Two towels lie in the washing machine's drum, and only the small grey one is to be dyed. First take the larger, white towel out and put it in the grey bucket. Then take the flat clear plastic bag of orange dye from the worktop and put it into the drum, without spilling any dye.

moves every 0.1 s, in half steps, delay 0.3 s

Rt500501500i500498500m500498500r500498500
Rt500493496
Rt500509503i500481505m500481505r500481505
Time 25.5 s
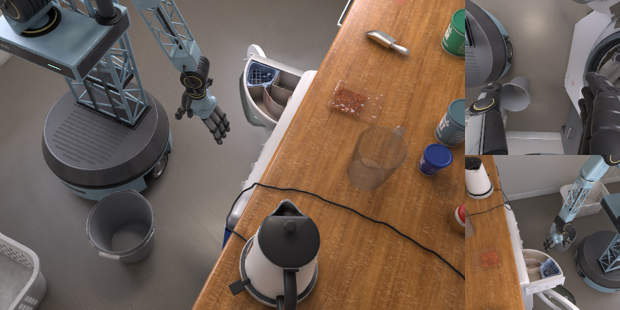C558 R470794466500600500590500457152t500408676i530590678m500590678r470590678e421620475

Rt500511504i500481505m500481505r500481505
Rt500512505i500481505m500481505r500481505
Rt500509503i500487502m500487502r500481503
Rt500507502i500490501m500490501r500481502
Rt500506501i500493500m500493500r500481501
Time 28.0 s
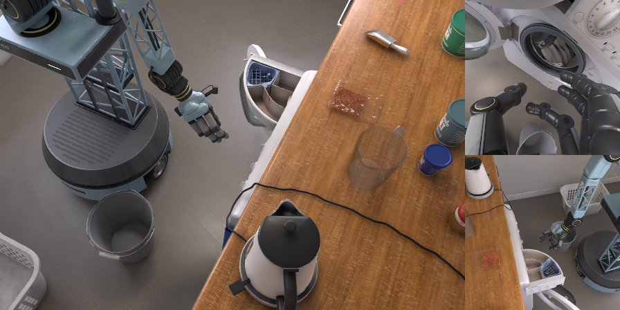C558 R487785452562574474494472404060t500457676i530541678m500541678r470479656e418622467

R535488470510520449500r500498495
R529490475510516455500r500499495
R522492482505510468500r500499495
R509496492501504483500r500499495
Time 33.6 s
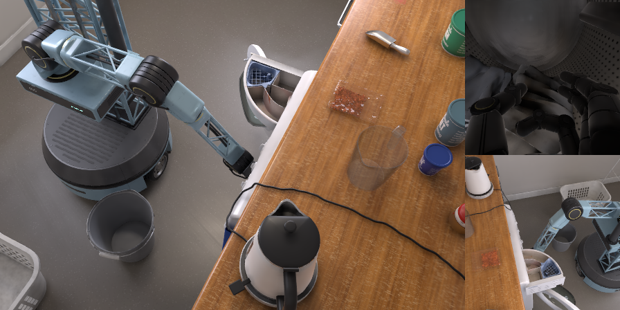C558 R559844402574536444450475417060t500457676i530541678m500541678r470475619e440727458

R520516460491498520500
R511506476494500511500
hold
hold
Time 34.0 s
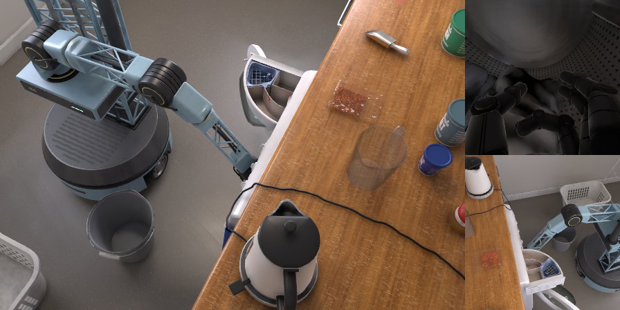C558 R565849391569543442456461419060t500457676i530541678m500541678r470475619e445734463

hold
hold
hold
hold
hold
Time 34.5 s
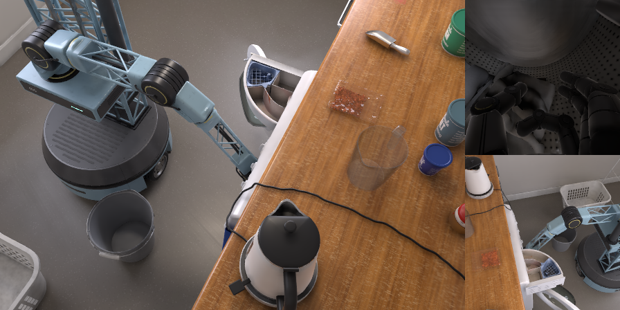C558 R566849390568543441457459420060t500457676i530541678m500541678r470475619e445735464

Re491502481
R501500501e481502468
Re477504461
R501498501500498500500e477504461
Re476506460
Re476510460
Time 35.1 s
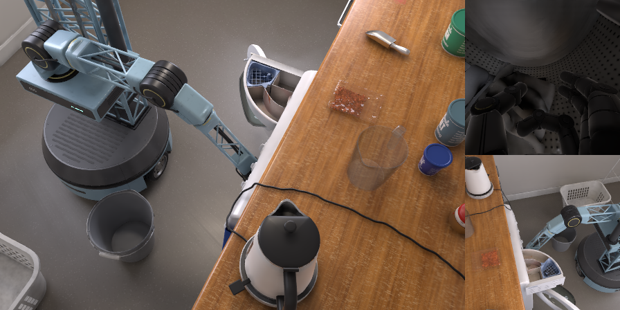C558 R566849390568543441456459420060t500457676i530541678m500541678r470475619e443736459

Re477516458
R500500500e474514461
Re480516467
R500506500501500501500
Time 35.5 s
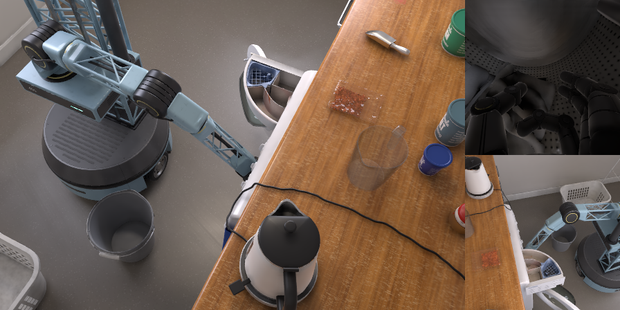C558 R566849390568543441457459420060t500457676i530541678m500541678r470475619e438738451

R500508500503500503500
R501510501503498503500
R500510500503498503500
R499510499503500503500
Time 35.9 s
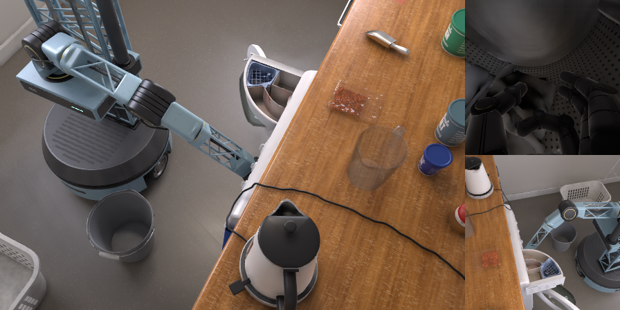C558 R566850390568544441457459420060t500457676i530541678m500541678r470475619e436740448

R500510500503500503500
R500510500504500504500
R500510500
R499510501503500503500
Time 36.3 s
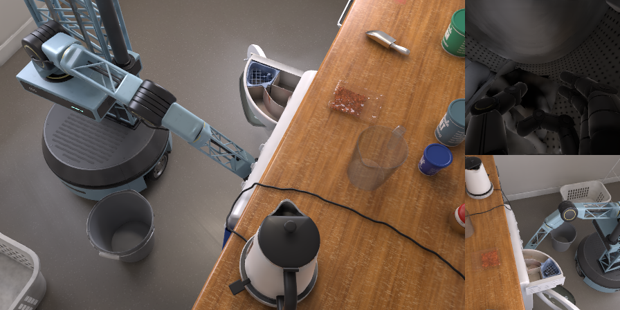C558 R566852390567547442458460419060t500457676i530541678m500541678r470475619e437741448

R497514500504500504500
R499510499
R500510500503500503500
R500510500504500504500
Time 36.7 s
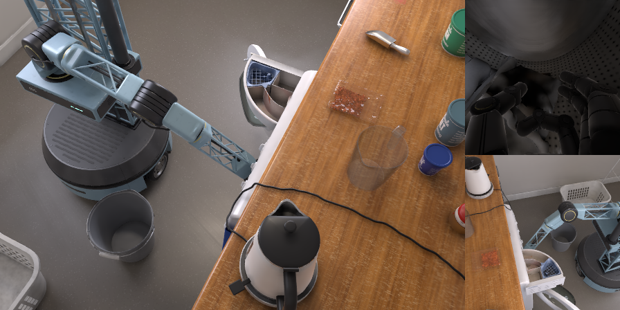C558 R566855390566550444459461418060t500457676i530541678m500541678r470475619e437742449

R500510500
R500510500503500503500
R500512503503500506500
R501508501
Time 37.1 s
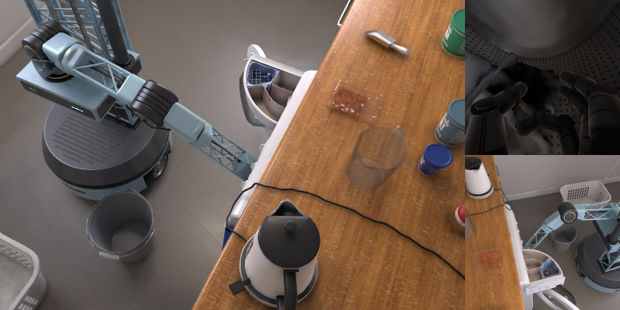C558 R566857390564553445460462417060t500457676i530541678m500541678r470475619e438743450

R500510500503500503500
R497512497504502504500
R499508499504500504500
R501508501503500503500
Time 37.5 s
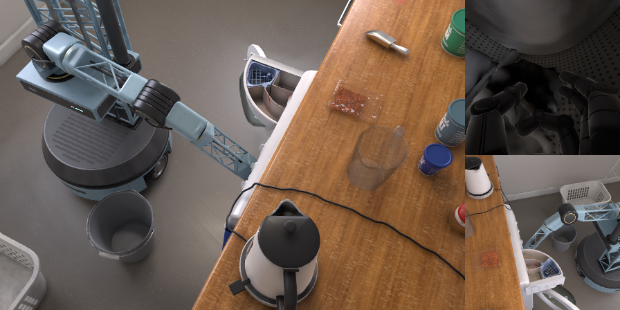C558 R566860390563556446461462416060t500457676i530541678m500541678r470475619e439744451

R500510500503500503500
R501512501503500503500
R499512499503500503500
R500512500504500504500
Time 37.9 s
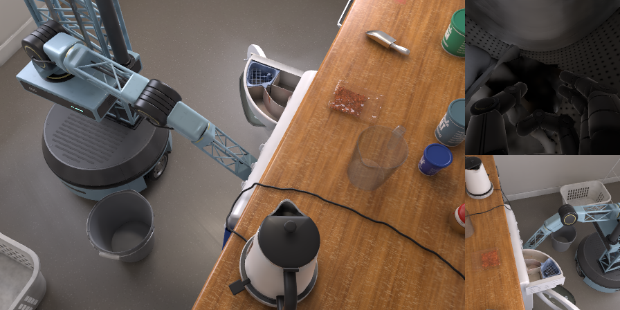C558 R566862390562558447462463415060t500457676i530541678m500541678r470475619e440745453

R500508500
R499510501501500504500
R497512500503500506500
R500510500
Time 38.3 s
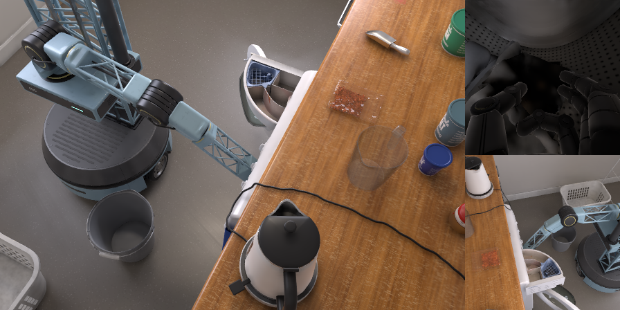C558 R566865390560561449463464414060t500457676i530541678m500541678r470475619e441747454

R500508500503500503500
R500510500503500503500
R500510500503500503500
R499512499503500503500
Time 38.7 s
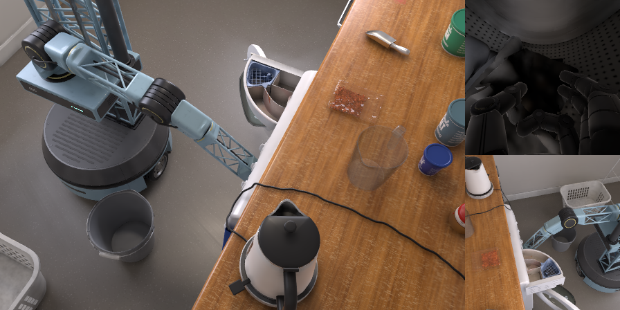C558 R566867390558564450464465414060t500457676i530541678m500541678r470475619e442748456

R500512500503500503500
R500514500
R500514500501500504500
R500514500t500499500
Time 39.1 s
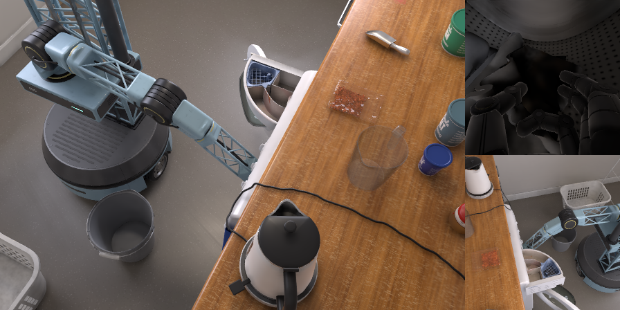C558 R566869390557566451465466413060t500458676i530541678m500541678r470475619e443750457

R500516500501500501500
R500520500501500501500
R500498500
R499496499
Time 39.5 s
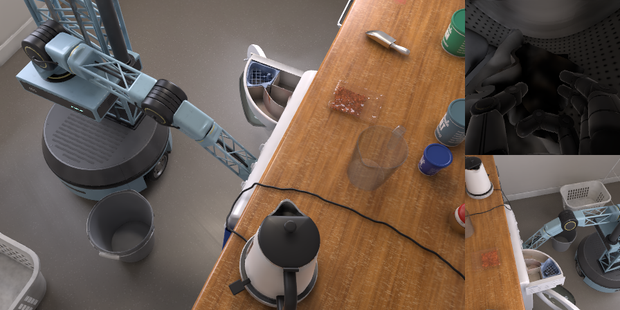C558 R566871390556568452466467412059t500459676i530541678m500541678r470475619e443752457

hold
hold
hold
hold
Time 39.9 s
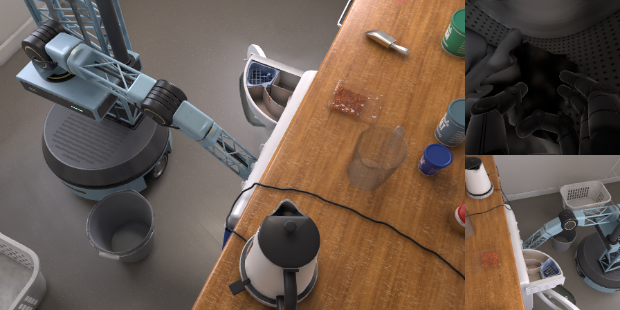C558 R566871390555569453466468412059t500458676i530541678m500540678r470475618e443752457

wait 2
R499504499
R499506499
hold
R500506500
hold
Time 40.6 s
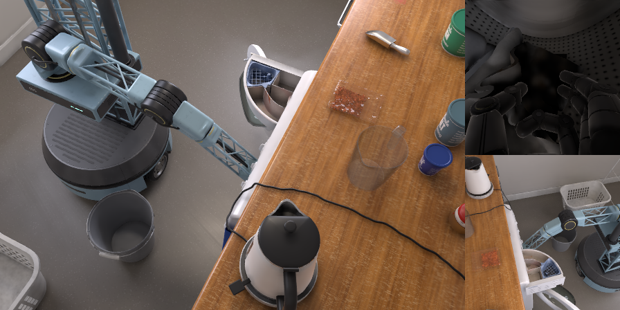C558 R566871390555569453466467412059t500458676i530541678m500540678r470475618e443752457

hold
Rt500501500i500498500m500498500
R499506499t500517501i500491502m500492502
Rt500526495i500489501m500483496
Rt500527493i500488500m500483496
Rt500527491i500487499m500483496
Rt500523491i500487498m500484494
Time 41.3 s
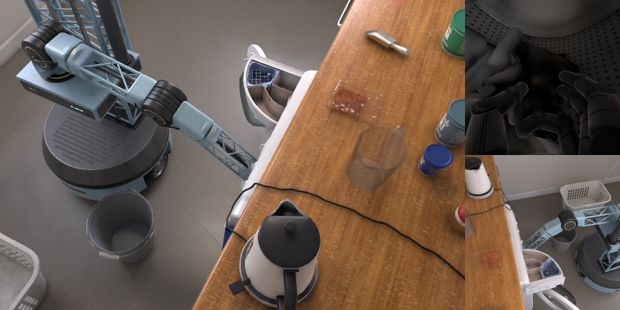C558 R566871390555569453466467412047t500465677i530536679m500536679r470475618e443752457

Rt500521492i500487498m500484494
Rt500520491i500487497m500484493
Rt500518491i500488497
R500500500500500500500t500517492i500491498
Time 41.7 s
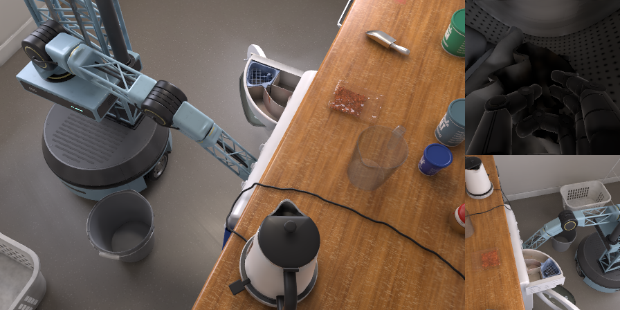C558 R566872390555569453466467412005t500491669i530521678m500520674r470475618e443752457

Rm500484494
R500500497
Rm500484494
hold
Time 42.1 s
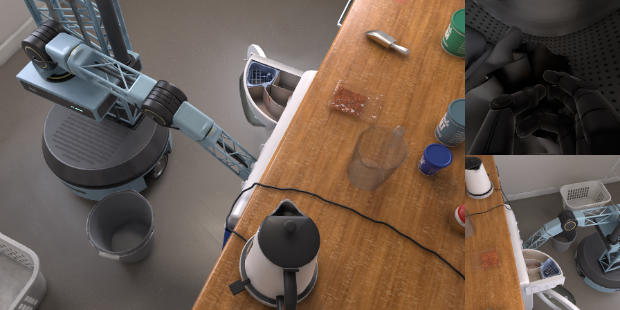C558 R566872391555569453466467412003t500495670i530508676m500522675r470475619e443752457

hold
R500492503496502496500e500490503
R500484506492502494500
R501472510490500490500m500484494
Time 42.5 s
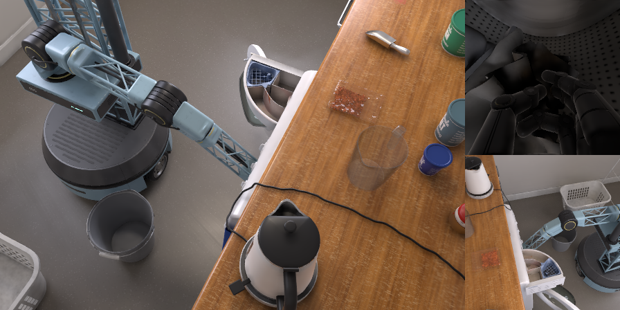C558 R566872390555569453466467412003t500496670i530507676m500522675r470475619e443752457

R500464511491500487500e500466500
R500454514491500484500e492460491
R497452520494502481500e480460475
R494450525498502477500e470466457
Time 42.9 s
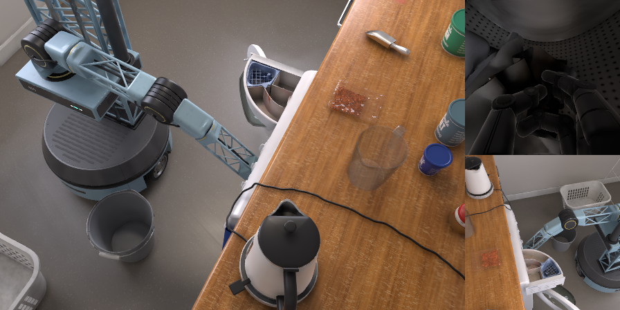C558 R566867392559562449463464414003t500497670i530507676m500523675r470475619e443747457

R492448532504502472500m500484494
R490448539508502465500
R487448542511502459500
R487454545514500459500
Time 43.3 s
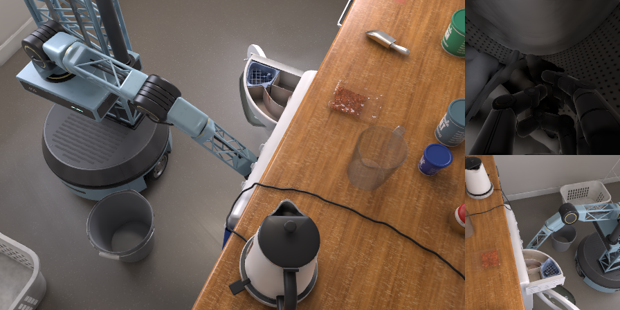C558 R565856397567552446456469416003t500497669i530507675m500523675r470475619e438739450

R489460538514498465500
R495476521508496479500
R497494506
hold
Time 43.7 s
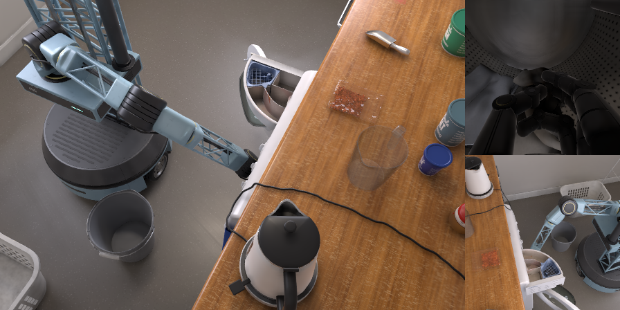C558 R562846406578537449449489414002t500498669i530507675m500523675r470475619e428737438

hold
R500500500
hold
hold
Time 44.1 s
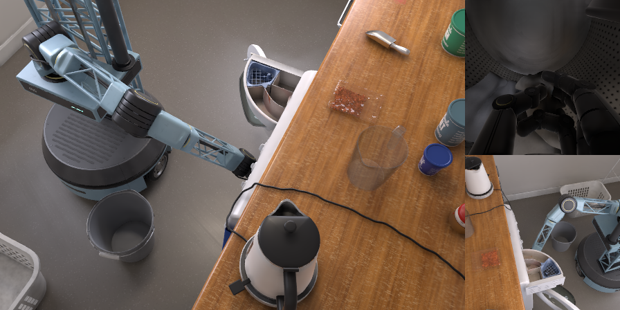C558 R562845407580535451450491414002t500498669i530507675m500523675r470475619e427738437

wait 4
R496498504501500499500
R475490523502498493500
R450480544502494490500
R424470560503492486500
R410462571503490483500e450460462
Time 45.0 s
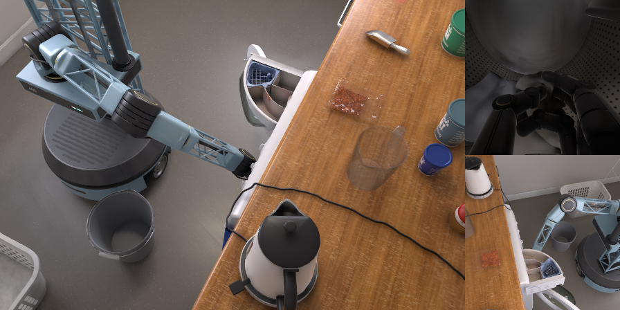C558 R560845409581534451451493413002t500498669i530507675m500523675r470475619e425737435

R402458565502492487500
R402454556500494492500e468428492
R401454543502498496500e476418506
R403452536e478414515
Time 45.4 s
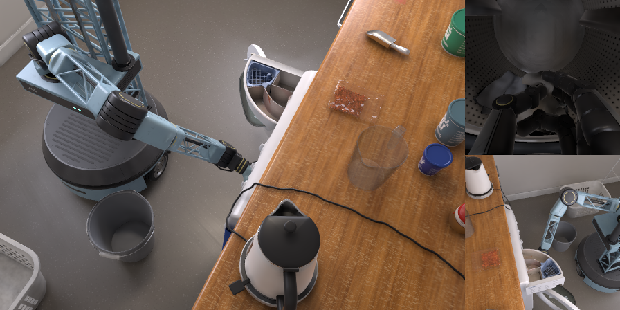C558 R543838422586527456455499411002t500498669i530507675m500523675r470475619e416728428

R400452528500506500500e475418515
R397450519500514500500e484422524
R395448514500524500500e486426526
R388442503500536500500e486434526
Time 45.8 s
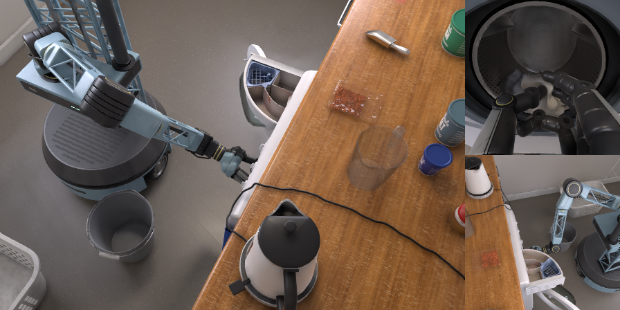C558 R522828430586526457455500411002t500498669i530507675m500523675r470475619e410711430

R383440495500546500500e486442524
R380438486499554501500
R380440483499560501500
R382440482499562501500
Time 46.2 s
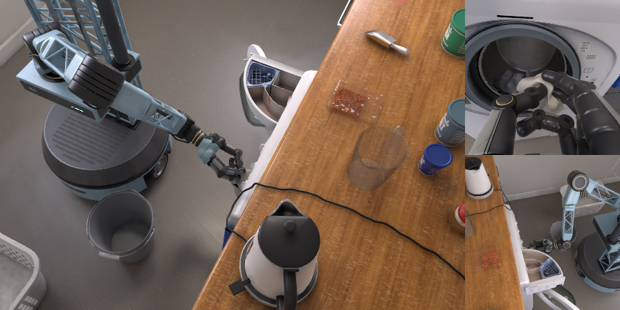C558 R499817432575526439437501423002t500498669i530506675m500523675r470475619e407697435

R385440482497560500500m500484494e496458531
R386440481497558500500e501442551
R390438482497556500500e493444545
R393440482499554501500e478452526
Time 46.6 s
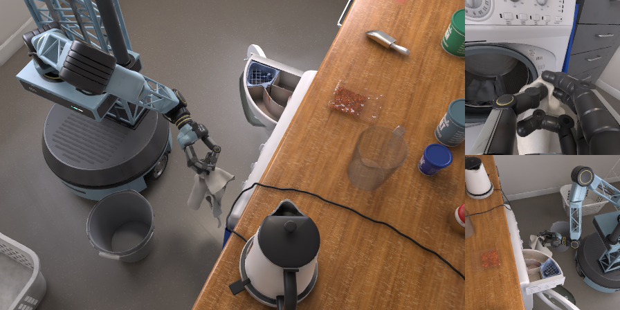C558 R474804428545527415412500453001t500499668i530506675m500524675r470475619e404688439

R397444484499550501500e479444539
R401444485499544501500m500484494e476438547
R403444487499540501500e472434549
R403446484500540500500e467434553
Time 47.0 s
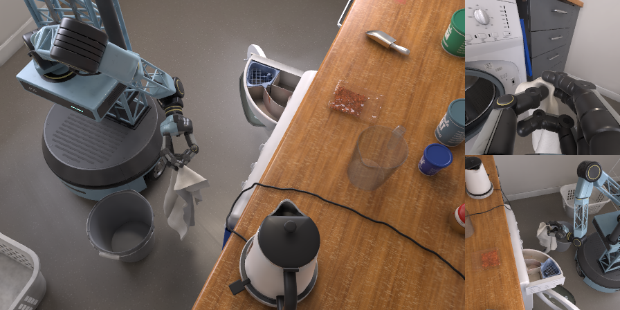C558 R451793424513527404401500487001t500500668i530506675m500525675r470475619e400675447

R406446487500538500500e460438551
R406446487500536500500e458436561
R404444486501536501500e454438559
R403440487500536500500e449440559
